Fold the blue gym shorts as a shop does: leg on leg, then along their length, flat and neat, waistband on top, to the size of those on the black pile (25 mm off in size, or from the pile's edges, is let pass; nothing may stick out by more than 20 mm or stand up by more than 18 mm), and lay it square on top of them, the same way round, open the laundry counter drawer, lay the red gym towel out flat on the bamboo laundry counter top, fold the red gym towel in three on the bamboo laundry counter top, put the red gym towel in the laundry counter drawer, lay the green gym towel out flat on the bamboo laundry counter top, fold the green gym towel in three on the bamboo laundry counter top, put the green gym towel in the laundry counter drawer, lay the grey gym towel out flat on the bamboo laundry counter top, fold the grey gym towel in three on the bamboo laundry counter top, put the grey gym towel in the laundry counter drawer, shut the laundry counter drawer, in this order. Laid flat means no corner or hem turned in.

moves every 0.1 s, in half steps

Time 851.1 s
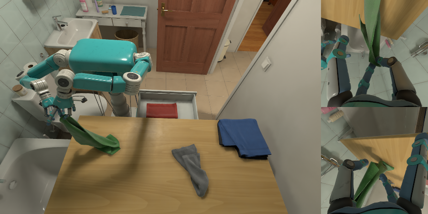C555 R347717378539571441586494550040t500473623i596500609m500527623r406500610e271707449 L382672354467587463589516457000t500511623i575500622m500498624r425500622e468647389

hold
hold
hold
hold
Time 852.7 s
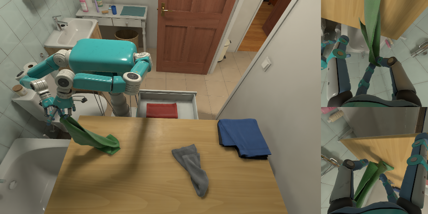C555 R347717378539571441586494550040t500473623i596500609m500527623r406500610e271707449 L382672354467587463589516457000t500511623i575500622m500498624r425500622e468647389

hold
hold
hold
hold
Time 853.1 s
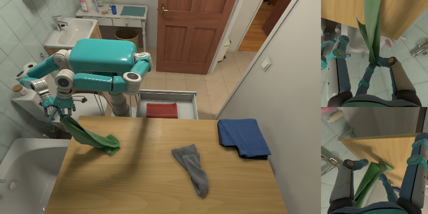C555 R347717378539571441586494550040t500473623i596500609m500527623r406500610e271707449 L382672354467587463589516457000t500511623i575500622m500498624r425500622e468647389

hold
hold
hold
hold
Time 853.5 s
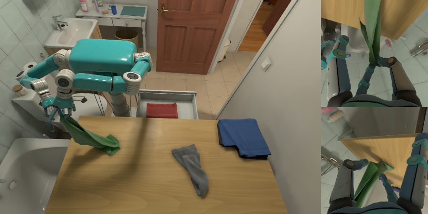C555 R347717378539571441586494550040t500473623i596500609m500527623r406500610e271707449 L382672354467587463589516457000t500511623i575500622m500498624r425500622e468647389

hold
hold
hold
hold
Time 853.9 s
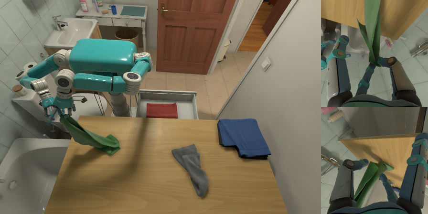C555 R347717378539571441586494550040t500473623i596500609m500527623r406500610e271707449 L382672354467587463589516457000t500511623i575500622m500498624r425500622e468647389

hold
hold
hold
hold
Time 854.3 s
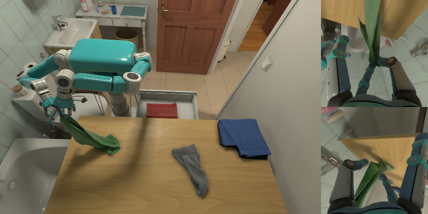C555 R347717378539571441586494550040t500473623i596500609m500527623r406500610e271707449 L382672354467587463589516457000t500511623i575500622m500498624r425500622e468647389

hold
hold
hold
hold
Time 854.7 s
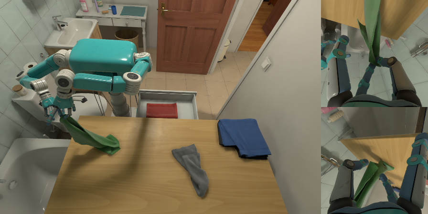C555 R347717378539571441586494550040t500473623i596500609m500527623r406500610e271707449 L382672354467587463589516457000t500511623i575500622m500498624r425500622e468647389

hold
hold
R506508500502508502500t500499500m500501500
R512518500504514504500e519522475
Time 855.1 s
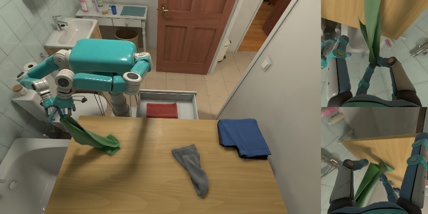C555 R348718378536572441588494547041t500473623i596500609m500527623r406500610e272707448 L382672354467587463589516457000t500511623i575500622m500498624r425500622e468647389

R514522498504516506500e541558471
R514524498504516506500e581612472
R516526498504520506500e621640474
R520528499506522506500e605598477
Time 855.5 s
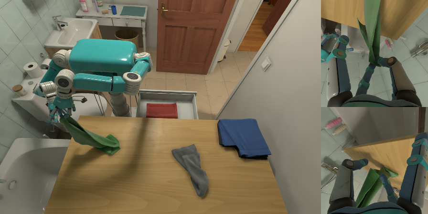C555 R351724377525575439594496535042t500472623i596500609m500527623r406500610e288728442 L382672354467587463589516457000t500511623i575500622m500498624r425500622e468647389

R522524501506522508500e561538472
R522522499506524508500e529504465
R526518499506524508500e519488455
R528514499506524508500e520480449
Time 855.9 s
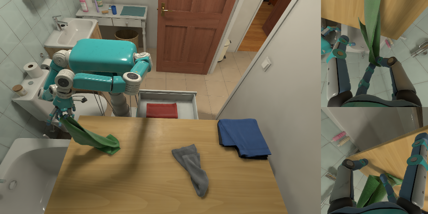C555 R356730377510580440598501517042t500472623i596500609m500527623r406500610e298732434 L382672354467587463589516457000t500511623i575500622m500498624r425500622e468647389

R528508501502526506500e523482451
R530504503496526504500e531490457
R534500503492526500500e516468447
R536498505490526498500e494422424
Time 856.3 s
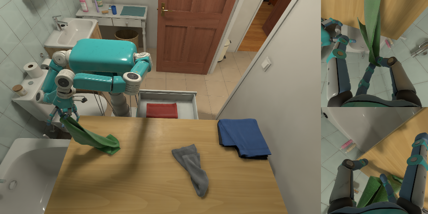C555 R363731377496578437600503497042t500472623i596500609m500527623r406500610e303727423 L382672354467587463589516457000t500511623i575500622m500498624r425500622e468647389

R536498507488526498500e493382404
R538500509488526498500e517362395
R538500509490526498500e545358403
R536500507490528498500e570368416
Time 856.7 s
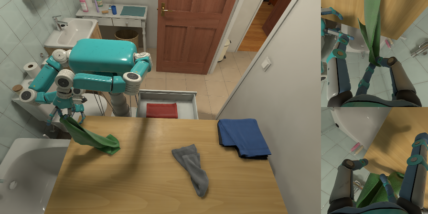C555 R370731378483571432597502477042t500472623i596500609m500527623r406500610e306699402 L382672354467587463589516457000t500511623i575500622m500498624r425500622e468647389

R536500505490526498500e584392435
R534498503490524500500e591412453 L500498502
R532492499490522500500e581430468
R532486493492518502500e569452480
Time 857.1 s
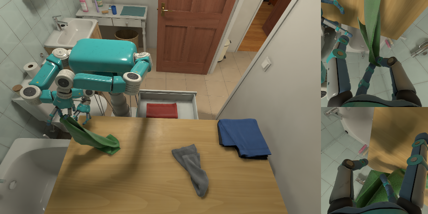C555 R377731378470566431592500461042t500472623i596500609m500527623r406500610e325679390 L382672354467587463589516457000t500511623i575500622m500498624r425500622e468647389

R532480485494514502500e558464488
R529474479494512502500e546466493
R527470475494510502500e544460497
R525468471494510502500e542454499
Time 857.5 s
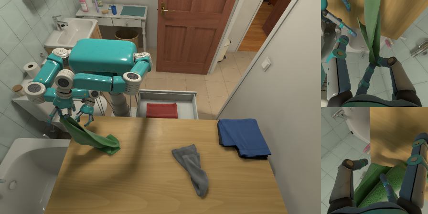C555 R383725373462562431588500452042t500472623i596500609m500527623r406500610e336671389 L382672354467587463589516457000t500511623i575500622m500498624r425500622e468647389

R523468471494510502500e536454501
R521470475496508502500e532454503
R514478486496506502500e526472503
Re512488502
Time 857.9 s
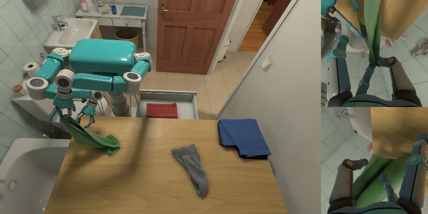C555 R387720368457559431585500447042t500472623i596500609m500527623r406500610e343662389 L382672354467587463589516457000t500511623i575500622m500498624r425500622e468647389

R500498500500500500500
hold
hold
hold
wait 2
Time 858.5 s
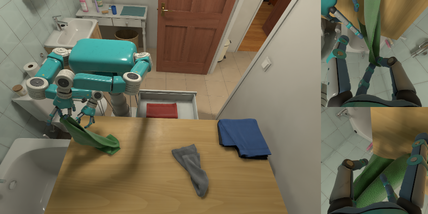C555 R387721368457559431585500447042t500472623i596500609m500527623r406500610e344661389 L382672354467587463589516457000t500511623i575500622m500498624r425500622e468647389

R496502496
R492508488e494494500
R489512482e498484502
R489512480e504476504
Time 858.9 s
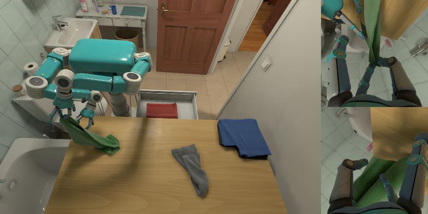C555 R385723365457559431585500447042t500472623i596500609m500527623r406500610e343660389 L382673354467587463589516457000t500511623i575500622m500498624r425500622e468647389

R489514480e504476504
R487516478e500488502
R487516478e490506498
R487514480e490510498
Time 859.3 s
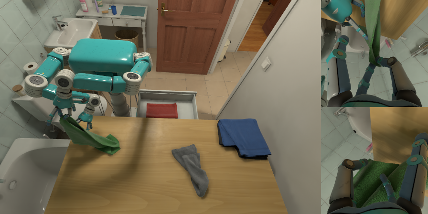C555 R382727360457559431585500447042t500472623i596500609m500527623r406500610e343658390 L382672354467587463589516457000t500511623i575500622m500498624r425500622e468647389

R489514482
R492510486
R496504494
hold
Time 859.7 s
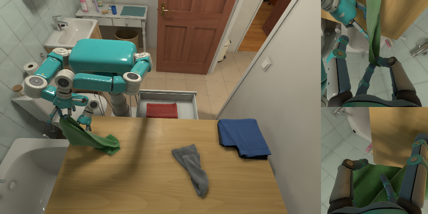C555 R381730357457559431585500447042t500472623i596500609m500527623r406500610e342659389 L382672354467587463589516457000t500511623i575500622m500498624r425500622e468647389

hold
R500496502
hold
hold
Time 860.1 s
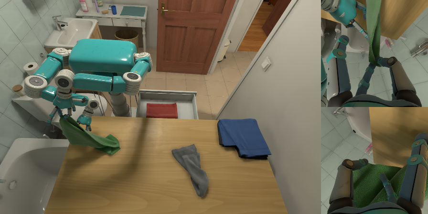C555 R381729357457559431585500447042t500472623i596500609m500527623r406500610e342659389 L382672354467587463589516457000t500511623i575500622m500498624r425500622e468647389

hold
hold
hold
hold
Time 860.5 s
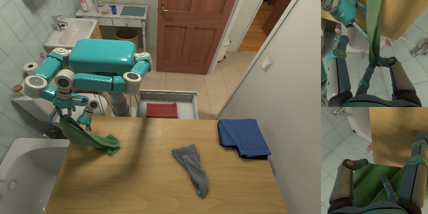C555 R381729357457559431585500447042t500472623i596500609m500527623r406500610e342659389 L382672354467587463589516457000t500511623i575500622m500498624r425500622e468647389

hold
hold
hold
hold
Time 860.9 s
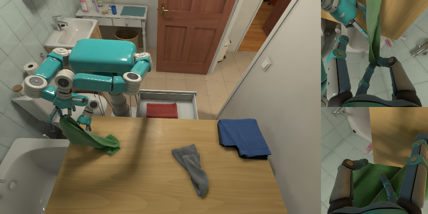C555 R381729357457559431585500447042t500472623i596500609m500527623r406500610e342659389 L382672354467587463589516457000t500511623i575500622m500498624r425500622e468647389

hold
hold
hold
hold
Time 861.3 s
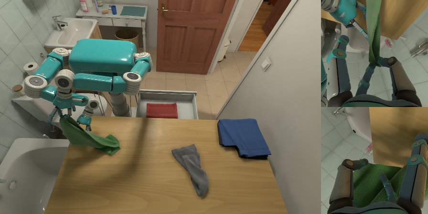C555 R381729357457559431585500447042t500472623i596500609m500527623r406500610e342659389 L382672354467587463589516457000t500511623i575500622m500498624r425500622e468647389

hold
hold
R506490510
R511482518
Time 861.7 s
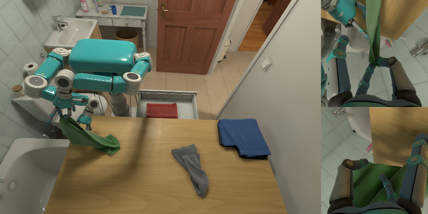C555 R381728358457559431585500447042t500472623i596500609m500527623r406500610e342659390 L382672354467587463589516457000t500511623i575500622m500498624r425500622e468647389

R515476526
R517476530e522474505
R517476528e530462509
R517474528e526466509
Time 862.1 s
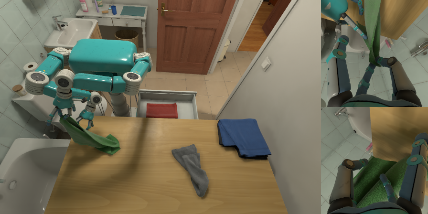C555 R385724363457559431585500447042t500472623i596500609m500527623r406500610e346653391 L382672354467587463589516457000t500511623i575500622m500498624r425500622e468647389

R515476526e524472509
R513480522e520470509
R508488514500498500500e514480508
Re508492504
